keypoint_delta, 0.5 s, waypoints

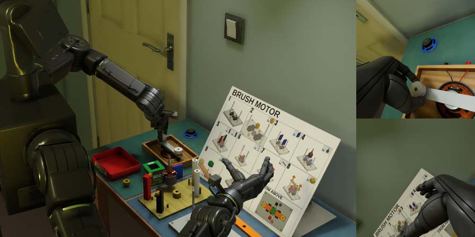R 165 633 1021, -2 -16 99, 100 -1 2, 81, tips 13 -10 103, 18 89 104, 3 90 105, -11 90 102, -24 88 86. L -51 831 1499, 1 100 -3, -22 -3 -98, 10, tips 9 -25 103, 15 -56 105, 6 -38 53, -8 -35 48, -18 -35 43. Base. Camera 884, 0 45 89, 100 0 0

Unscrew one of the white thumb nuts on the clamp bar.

R502501499499500500499500500 L500499498512500518485498497t507485496i501520494m500500500r500500500l500501501 B500500500
